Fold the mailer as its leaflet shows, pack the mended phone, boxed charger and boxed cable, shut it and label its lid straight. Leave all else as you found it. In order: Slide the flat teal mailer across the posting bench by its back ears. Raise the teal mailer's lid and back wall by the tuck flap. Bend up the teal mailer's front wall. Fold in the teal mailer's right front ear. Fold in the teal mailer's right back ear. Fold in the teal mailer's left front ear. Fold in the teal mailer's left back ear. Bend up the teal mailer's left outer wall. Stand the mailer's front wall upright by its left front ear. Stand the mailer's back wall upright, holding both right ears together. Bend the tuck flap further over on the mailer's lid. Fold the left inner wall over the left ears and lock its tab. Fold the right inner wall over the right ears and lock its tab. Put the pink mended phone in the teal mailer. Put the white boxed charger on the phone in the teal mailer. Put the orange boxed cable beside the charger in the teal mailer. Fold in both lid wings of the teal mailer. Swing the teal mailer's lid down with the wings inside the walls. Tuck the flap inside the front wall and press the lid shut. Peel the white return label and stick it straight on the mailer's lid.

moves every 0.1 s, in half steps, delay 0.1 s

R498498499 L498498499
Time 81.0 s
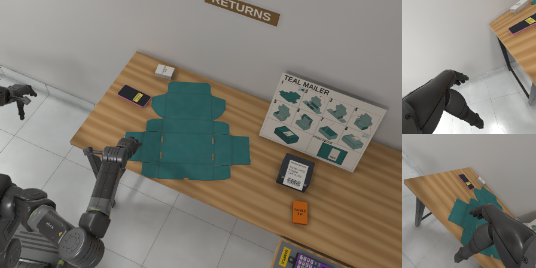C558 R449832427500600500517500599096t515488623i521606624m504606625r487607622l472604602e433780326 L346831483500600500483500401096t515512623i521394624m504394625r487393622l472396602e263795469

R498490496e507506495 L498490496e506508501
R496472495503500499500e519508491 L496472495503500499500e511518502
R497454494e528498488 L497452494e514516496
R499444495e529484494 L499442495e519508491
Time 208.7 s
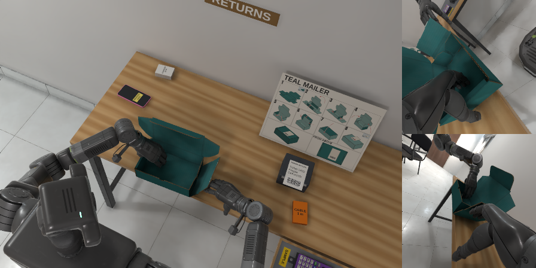C558 R536847391475594524433466566096t519488623i521606624m504603626r487608622l471605602e549816292 L470858439495597525410485541074t515498625i519411625m504408625r487408622l472406608e384819406

R498498503t498503501i500493501m500498499r500496500l501498501
R496494511507494504500t499509501i500487501m500491499r500491500l501494504
R494490522512488507500t500514501i500485501m500488500r500488500l500492504
R494486526516486509500t500514500i500488500m500487500r500488500
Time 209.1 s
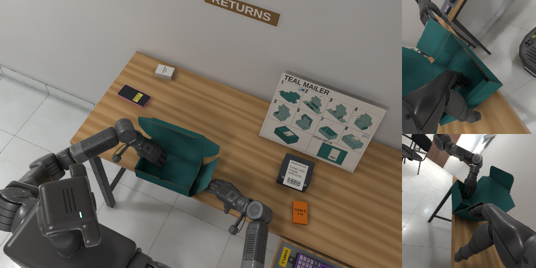C558 R536847392474593525432464564094t515491624i521598625m504601625r487603622l472603603e549816293 L470858439495597525410485541074t515498625i519411625m504408625r487408622l472406608e384819406

R495486529517486507500t500511500i500488500m500487500r500488500l500492503
R494488526518486508500t500512500i500488500m500488500r500488500l500491502
R491488527517488510500t500508500i500499500r500491500l500491501
R490490524515490511500t500512500i500497500m500499500r500492500l499494500
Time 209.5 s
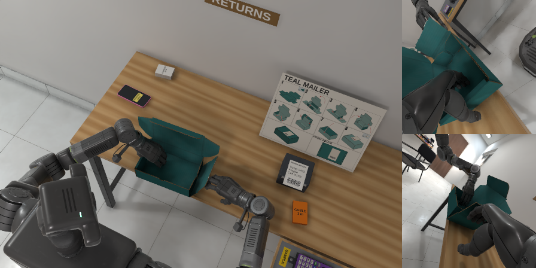C558 R534844398466588533429453552061t515507624i521582625m504584625r487587622l473588610e547819300 L470858439495597525410485541074t515498625i519411625m504408625r487408622l472406608e384819406

R489490523516490509500t501523497i500490499m500496499r500493500l499495499
R487492522516490509500t502533492i499481497m500493498
R485494521516492512500t503531490i499481496m500489498
R484496519515494514500t499486502i500505501m500499501
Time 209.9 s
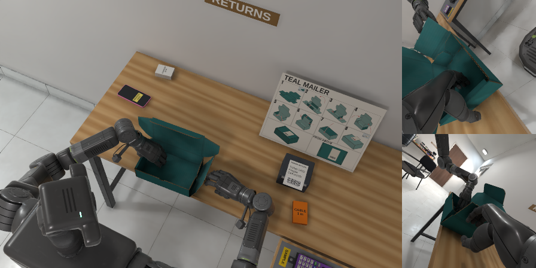C558 R532842403457581539429443542029t516531622i521572624m504578624r487578622l472580610e544821306 L470858439495597525410485541074t515498625i519411625m504408625r487408622l472406608e384819406

R481498517515496514500t498475506
R479496516514496513500m500505502
R478498515514496513500m500504502
R478498517514498513500m500503501
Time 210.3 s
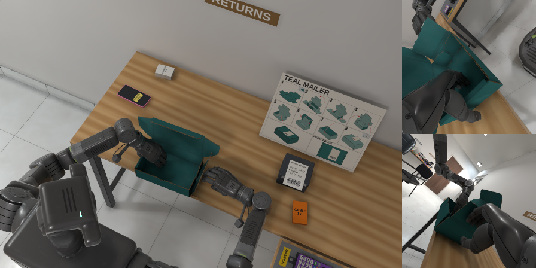C558 R528842407448572546434432532041t515520624i521576625m504576625r487577622l472580610e540824311 L470858439495597524410485541074t515498625i519411625m504408625r487408622l472406608e384819406

R478502522512498512500
R476502525509498508500
R474504529506498506500i500501500m500499499
R472506532
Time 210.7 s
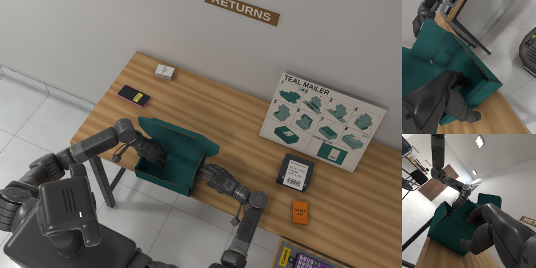C558 R524842411442564550439425525045t515517624i521576625m504578626r487577622l472580610e536826315 L470858439495597525410485541074t515498625i519411625m504408625r487408622l472406608e384819406

R472508537502500501500i500502500
R470508540
R471510538499502495500i500505501 Lm500502500r500508500l500507502
R473508531495504481500
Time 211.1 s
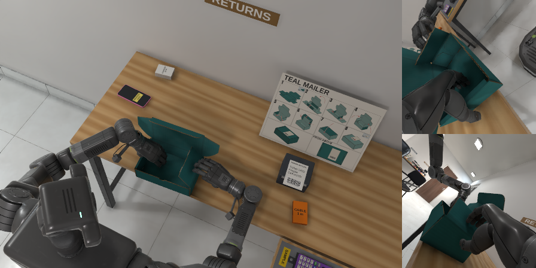C558 R519843418440562551441423523044t515517624i521574625m504577625r487577622l472580610e533826322 L470858439495597525410485541073t515498625i519411625m504408625r487408622l472406608e384819406

R481506521493504468500i500503500 Ll500505501
R487504514490504462500i500501500
R490502508491506464500 Lm500498500r500493500l500493498
R494502506494504478500i500499500
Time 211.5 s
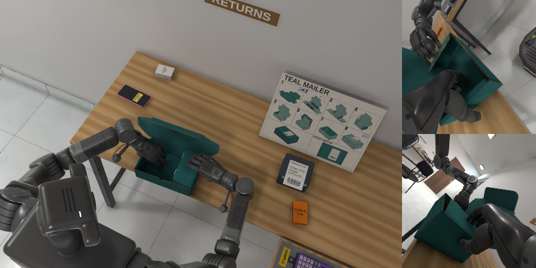C558 R516844423453573549428436528047t515517624i521580625m504577625r487577622l472580610e534825323 L469858439495597525410485541073t515498625i519411625m504410625r487415622l473413609e384819406

R496502502497502489500t500502500i500499500
Rt501506500i500497500m500499500
Rt501511499i500494500m500497500
Rt500507500i500496500m500498500r500496500l500495500
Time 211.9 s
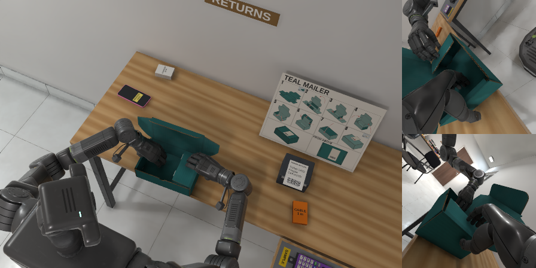C558 R515845423462579548423445531046t515518624i521580625m504577625r487577622l472580610e535824322 L469858439495597525410485541074t515498625i519411625m504408625r487408622l473406608e384819406

R497502501501500491500t500507499i500495500m500498500r500494500l500494500
R494508503502502476500t500507499i500495499m500498500r500494500l500494500 Lm500502500r500507500l500507502
R493512505505502464500i500494499
R492516507504504461500e514492487
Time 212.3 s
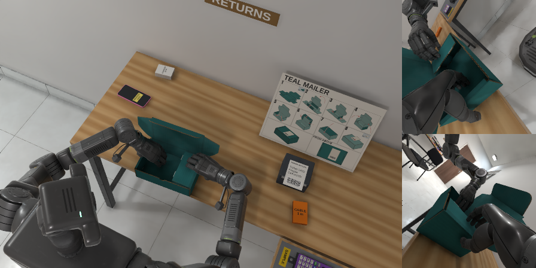C558 R515846423468581549419450531040t515521624i521578626m504574625r487572622l472574610e536824321 L470858439495597525410485541073t515498625i519411625m504409625r487409622l473408608e384819406

R492518507503504460500
R492518507504504458500i500497500 Lm500498500r500493500l500497499
R492520507504502458500 Lm499500500r500500499l500500499
R492522507504502458500t501502500i500499500 Ll500501500
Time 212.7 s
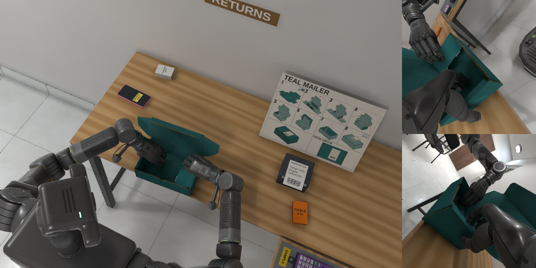C558 R515849424493585552409473532036t515523624i521575625m504573625r487571622l472573610e539823319 L469858439495597525410485541073t515498625i519411625m504410625r487414622l473412609e384819406

R492522507504504458500t501501500i500501500 Lm500499500r500497500l500495499
R492522507504504458500t501500500m500501500
R494522506503504460500
R494520506504502461500t501500500
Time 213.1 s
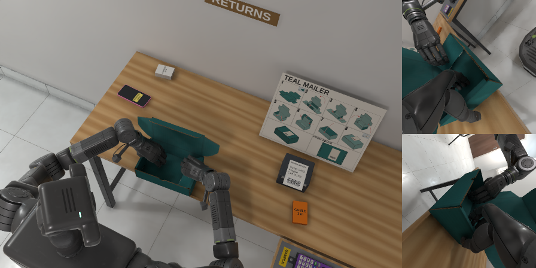C558 R515852426518582554406499534038t515521624i521576625m504573625r487571622l472573610e539822319 L469858439495597525410485541073t515498625i519411625m504409625r487410622l473407608e384819406

R495516504504502470500t499500500i500500501
hold
Rt500503500
R500500500498500499500t500505500i500498500
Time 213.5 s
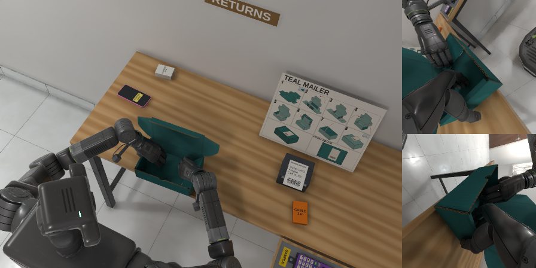C558 R515855426535576555408517535041t515519624i521577626m504574625r487571622l472573610e538823320 L469858439495597525410485541074t515498625i519411625m504408625r487408622l473406608e384819406

Rm500499500r500499500l501499500
Rt500504500
Rt500507499i501497500
R502500501t501517496i500491498m500496499
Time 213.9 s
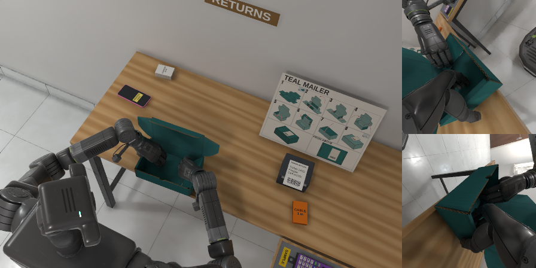C558 R515855426535576555408517535040t515520625i520577626m504573625r487570622l473572610e538823320 L469858439495597525410485541074t515498625i519411625m504408625r487408622l473406608e384819406

R503500499501500498500t502522494i500489498m500495499
R503500499t502523494i500488498m500494499r500499500l500499500
R498500499t502522494i500490498m500495499r500498500l500498500 Lm500502500r500507500l500506502
R497498498498500499500t502522494i500490498m500495499r500497500l500497500
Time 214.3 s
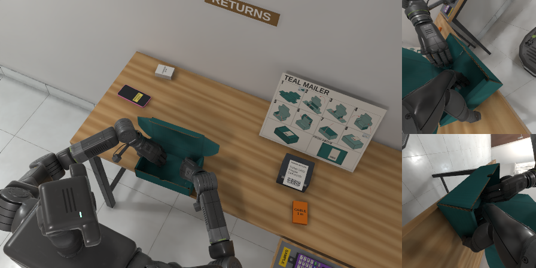C558 R516855426536575555408518536026t515528623i521569625m504568624r487569622l473571610e538823320 L470858439495597525410485541073t515498625i519412625m504408625r487408622l473407608e384819406

R496498500t502521493i500490498m500496499r500497500l500496500
R496498500t503522493i500489498m500496500r500497500 Ll500502500
R497498498t503523492i500487497m500496499r500497500l500497500
R498500499t503525491i499486496
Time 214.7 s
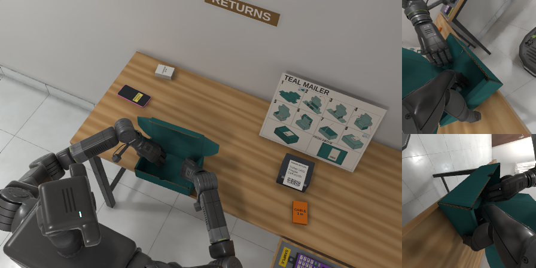C558 R517855426537575555409519536022t515530623i521569625m504564624r487566622l473567610e538823320 L469858439495597525410485541073t515498625i519411625m504410625r487415622l473413610e383819406

R499500497t503526490i499484496m500494498r500497500l500498500
R501500498498500499500t503527489l500498500
Rt503528489i500483495m500493498
R501498498499500497500t504529489i500482495m501492498r500499500l500498500
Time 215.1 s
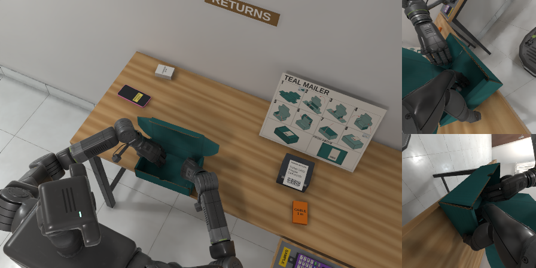C558 R517855426537575554409519536019t515532623i520568625m504564624r487563622l473565610e539823319 L469858439495597525410485541073t515498625i519411625m504410625r487415622l473413609e383819406

Rt504530488r500499500
R501500498i499482495m501492498r500498500l500498500
Rt503528488i499483495m500492497r500497500l500498500
R498498499498498499500m500492497l500498500
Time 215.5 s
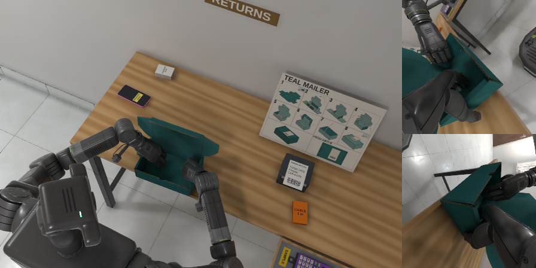C558 R519855425538575554409520536008t515538622i520561624m505559623r487561622l472563610e539822319 L469858439495597525410485541072t515498625i519412625m504410625r487415622l473413609e383819406

Rt504525489m500493497r500497500l500497500
R496498500i500488496
Ri500487495m500492497r500498500
hold
hold
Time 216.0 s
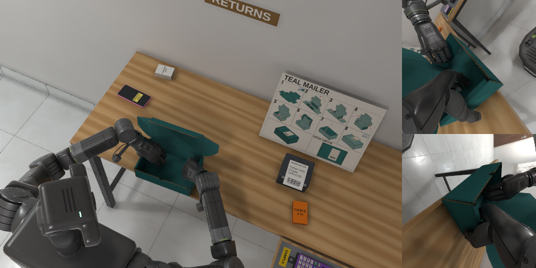C558 R519855425538575554409521535004t515539622i521560624m504558623r487557622l472560610e540822319 L469858439495597525410485541072t515498625i519412625m504410625r487415622l473413609e383819406

R497504498506500513500
R499508497512500528500
R499514497514500536500
R501518498513500538500t506525488r501495498
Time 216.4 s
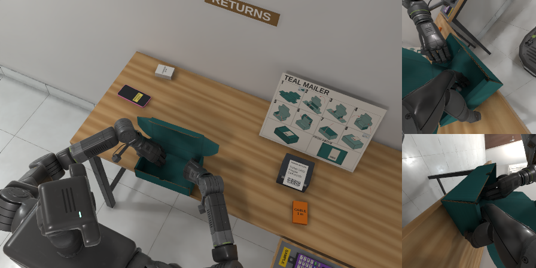C558 R519855425529576558407508536004t513539622i521559624m504558624r487558622l472560610e540823317 L469858439495597525410485541073t515498625i519412625m504410625r487415622l473413609e383819406

R501522498512500535500i500489496
R501526498510500531500m501491496r501493497l500498499
R500532500504500521500t507526488i499489496m501494498r500494498
R500538500
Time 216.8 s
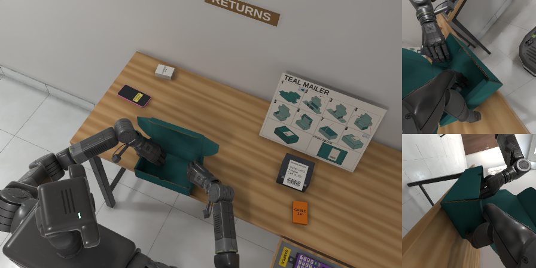C558 R519856425513575565408485535003t511540622i521557624m504559624r487560623l472563610e539824312 L469858439495597525410485541073t515498625i519411625m504410625r487415622l473413609e384819406

R499542502
R499546502
hold
R499544502
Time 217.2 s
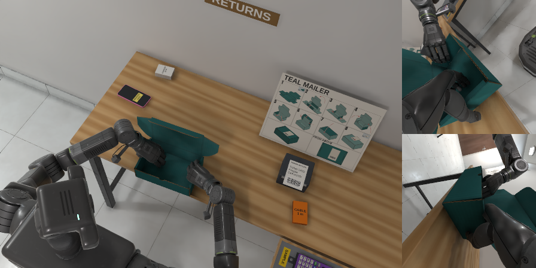C558 R519857425511574567408483535003t508540621i520557624m504559624r486561623l470564610e539825311 L469858438495597525410485541073t515498625i519411625m504410625r487415622l473413609e384819406

hold
hold
hold
hold
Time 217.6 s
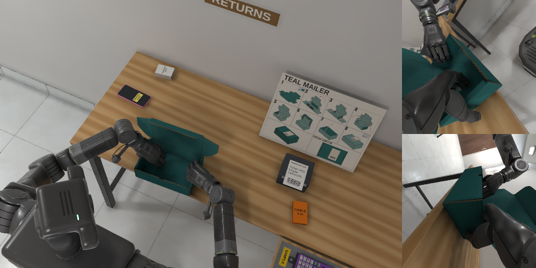C558 R519857425511574566408483535003t508540621i520557624m504559624r486561623l470564610e539825311 L469858438495597525410485541073t515498625i519411625m504410625r487415622l473413609e384819406

hold
R499528502
R499516502
R503510506494502499500 L506510506
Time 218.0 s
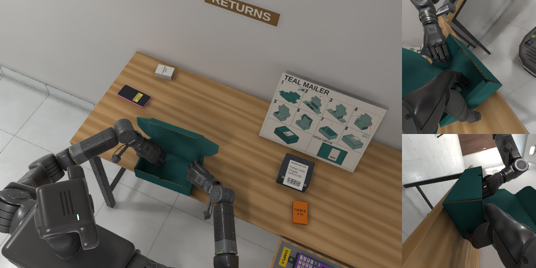C558 R519857425512574566408483535003t508540621i520557624m504559625r486561623l470564610e539825311 L469858438495597525410485541073t515498625i519411625m504410625r487415622l473413609e384819406

R508506510495504497500 L510510511501502503500
R514506515493504492500 L518510517501504503500
R521506519493506489500 L525510524501506503500
R525506521492506486500 L531510527501506503500
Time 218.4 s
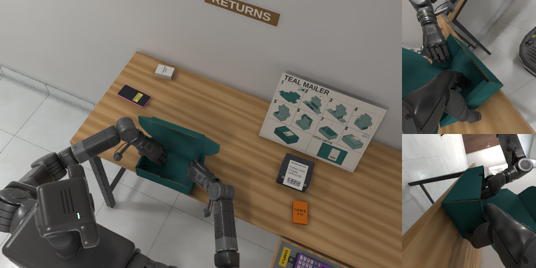C558 R520857426516576563408489537004t510540622i520557624m505559625r487560623l471562610e540824313 L471858441496597524411485543073t515499625i521412625m504410625r487415622l473413609e386818407

R525508521492506486500t508526488i500488495m500493497l501497500 L531510527501506503500
R523508520492506486500 L531510527501506503500
R521508519492506486500 L530510524
R515508514 L520510517502504504500
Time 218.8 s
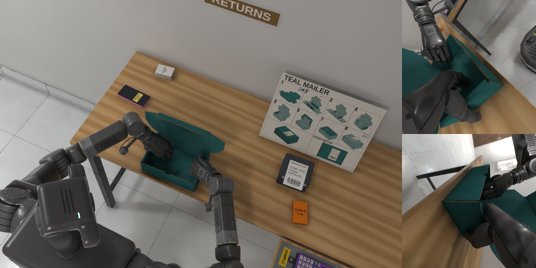C558 R525857430526576559409500541004t511539622i520558624m504559624r487559622l472559610e540822317 L477858446497597524413486546073t515499625i521413625m504410625r487415622l473413609e393816409

R508508507498502496500 L511510509502502504500
Rt506526487r501497499
hold
hold
R502504501494500503500t503514495i500493498m500497499r500498499
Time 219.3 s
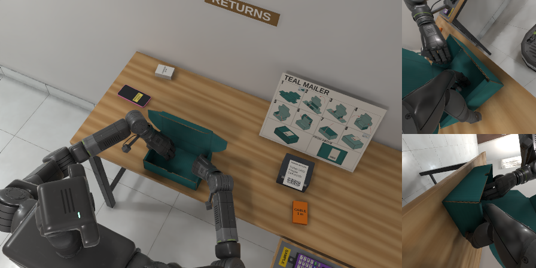C558 R527856431529576558409503542004t511539622i520558624m504559624r487558622l472559609e541821319 L479858447497597525413485547073t515500625i521413625m504410625r487415622l473413609e396814410

R500500500488502505500t500499500i500499500m500499500r499500500
R500496500487502506500i500501500m500501500r500501500l500501500
R500492500488500505500t500499500i500501500m500502500r500502500l500502500
R501490498488500505500t501499500i500502500m500503500r500503500l500503500
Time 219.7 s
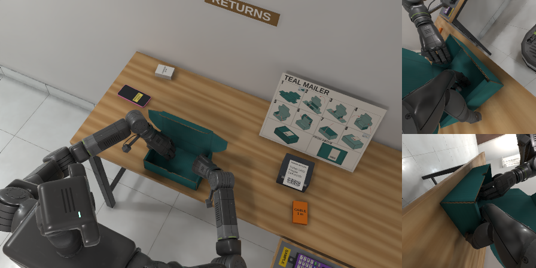C558 R526856430527581552409503542008t510537622i521559625m504559625r487559622l472559609e541820321 L479858447497597524413486547073t515500625i521413625m504410625r487415622l473413609e396814410

R500486500488500505500t501498500i500503500m500503500r500503500l500504500
R500486500490500506500t502489500i500510500m500509500r500511500l500511500
R500488500490500506500t503483501i500516500m500514500r501511499l501512500
R501492498t503481502i500517501m500515501r500515499l501514500
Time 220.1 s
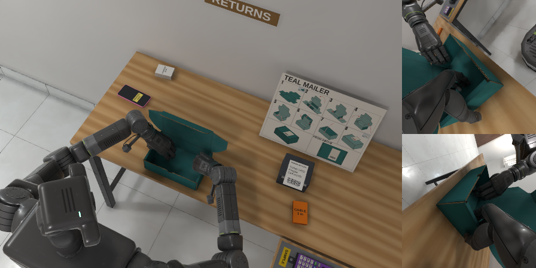C558 R526854430525585546409504541020t512531623i521566625m504566625r487567622l472567610e542818324 L479858447497597524413485547073t515500625i521413625m504410625r487415622l473413609e396814410

Ri500510501r500511500l500512500
Rm500505500
Rt501498500
hold
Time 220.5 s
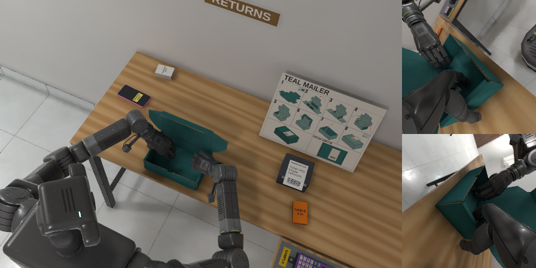C558 R526854430524586544409504542049t514515624i521579626m504579625r487580622l472581610e542817325 L479858447497597524413485547073t515500625i521413625m504410625r487415622l473413609e396814410

hold
hold
R501500498
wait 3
R495470488491502504500 L498506499501496503500
R490442478482502508500 L497498498500492500500
R487424471478502510500 L497482498500490500500
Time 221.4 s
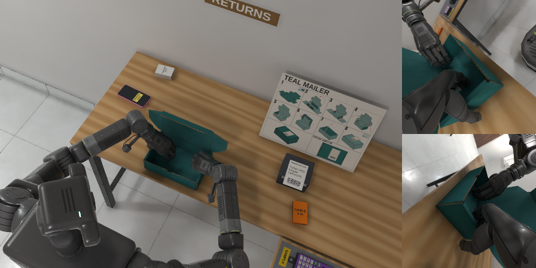C558 R526852429523588542409504542049t515515624i521579626m504579625r487580622l472581610e543817325 L479858447497597524413486547073t515499625i521413625m504410625r487415622l473413609e396814410

R486428469477500512500 L497460498501490498500m500498500r500493500l500497499
R492434465479502513500 L497424498i500499500l499493498
R502442462481506512500 L495400497
R513456454484510512500 L489394498500498500500
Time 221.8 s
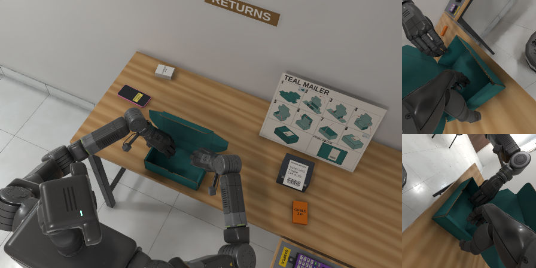C558 R524838422516595528409503542049t515515624i521579626m504579625r487580622l472581610e547811328 L479851447496597524410486542074t515498625i521409625m504409625r487410622l473410608e394813411

R524468447487514511500 L479406497498496499500l500499500
R535482440490516513500 L455428494493490496500
R539488437493518512500 L429454491490484494500
R543492435495520513500 L405476488486480492500
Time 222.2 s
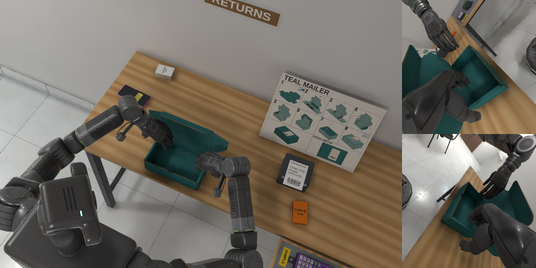C558 R529832412510598518413500550049t515515624i521579626m504579625r487580622l472581610e551808321 L475832447497597522409488539075t515498625i521409625m504408625r487408622l472406607e391808415

R543492435495520513500 L390490487485476489500
R543492435493520512500e513496434 L386498485485476489500
R544492436493520512500 L385498486485474489500
R544494436493520512500 L385498486483474490500e395512450
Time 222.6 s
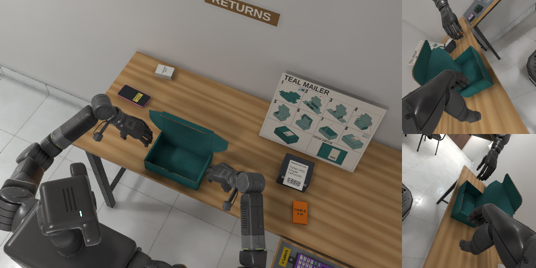C558 R537830399504599514421495562049t515515624i521579626m504579625r487580622l472581610e555807307 L454829444501599513403498525075t515498625i521409625m504408625r487408622l472406608e371812410

R546494434495520513500 L384498485483474490500
R544492436495520513500 L388498486485476489500
R543492437493518512500 L392496486487478490500
R526494460496512507500 L432498490490486494500
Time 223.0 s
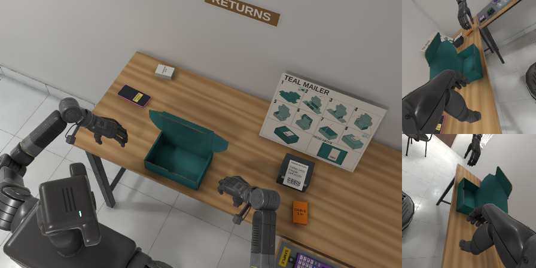C558 R546829386496599510432490572049t515515624i521579626m504579625r487580622l472581610e558804292 L432829440508600503401508507075t515498625i521409625m504408625r487408622l472406608e349813399

L473498496
R502500501
L502500504
hold
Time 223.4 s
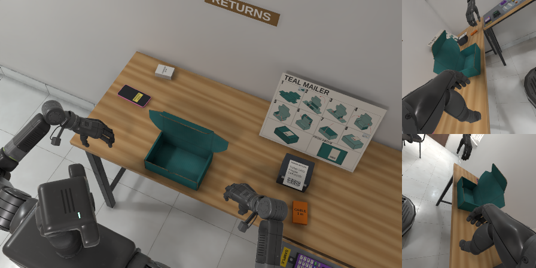C558 R550829380494599508436489576049t515515624i521579626m504579625r487580622l472581610e558802287 L423829439511599499401511500075t515498625i521409625m504408625r487408622l472406608e341811394

hold
hold
R497498498 L497500498
hold
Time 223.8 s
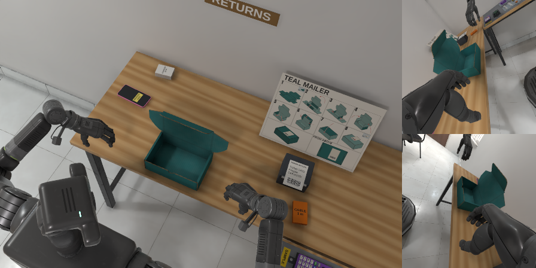C558 R550829381494599508436490576049t515515624i521579626m504579625r487580622l472581610e558802287 L423829439510599499401510500075t515498625i521409625m504408625r487408622l472406608e342811394

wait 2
Lt500501500i500499501
Lt500504500i501495501m500497500r500506499l500502501
Lt500508499i502494500m501493500r501529491l502520503
Lt500511499i503489499m502488500r502549468l506547491
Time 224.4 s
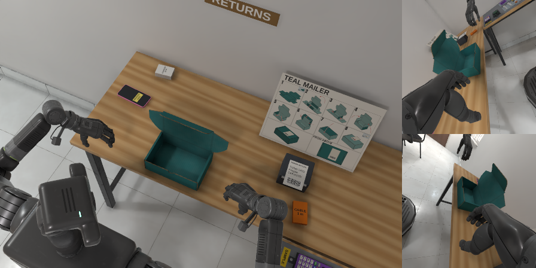C558 R550829380494599508436490576049t515515624i521579626m504579625r487580622l472581610e558802287 L423829439510599499401510500077t515499625i521407626m504408625r487409622l472406608e341811394

Lt500510498i502493499m502488500r503543452l507553465
Li501494499r502522456l504532451
Li500497499l501509463
Ll499498484
